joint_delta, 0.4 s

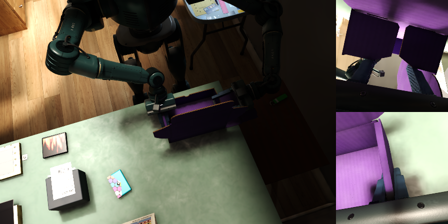R joints 111 16 -125 108 -118 60 -75, 508 -53 327, 56 -2 -83, -3 -100 1, 9. L joints 64 52 -73 78 -30 66 -89, 512 161 374, -2 -95 -30, 100 -1 -1, 59. Torso joints 438. Base. Camera 854 -88 1259, -39 6 -92, 28 96 -6

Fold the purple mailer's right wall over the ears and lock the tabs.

R497493499495494503504499 L498499499496499502500501 B500500500
